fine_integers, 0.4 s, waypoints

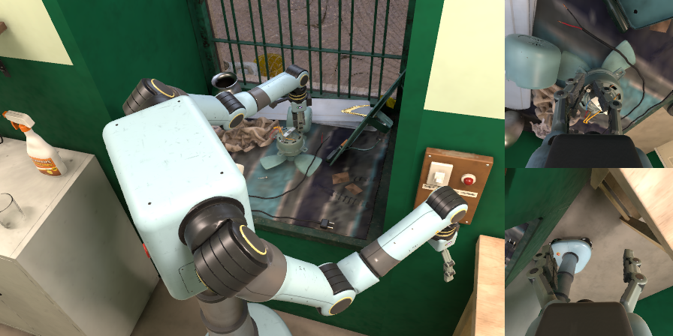R 516 -241 248, 0 0 -100, 0 -100 0, 104. L 536 487 136, 1 0 -100, -35 -94 0, 17. Camera -49 -677 1342, 21 65 -73, 90 -43 -12
51635,-24086,24839,31411,0,11,10400,53642,48693,13562,-30925,5509,-83,1650

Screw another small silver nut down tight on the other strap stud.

51644,-24086,24821,31414,-1,13,10400,53714,49192,13589,-31369,-2173,-161,852
